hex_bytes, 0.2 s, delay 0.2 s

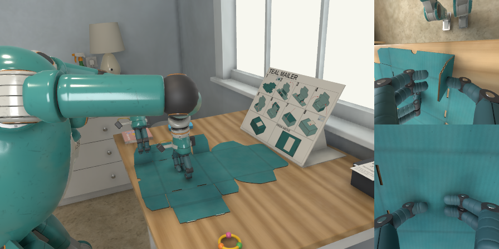R -45 524 933, 1 100 0, -34 0 94, 26, tips 0 -24 127, 12 20 128, -12 20 128. L -189 472 1011, 11 92 -37, -25 38 89, 30, tips 0 25 130, 12 -22 130, -12 -22 130. Base. Camera 524, -2 34 94, 100 7 0

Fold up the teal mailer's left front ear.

800800800800800800C778008008008008008008008008008037749197D6801802C758007F0806800800800800800800800800800
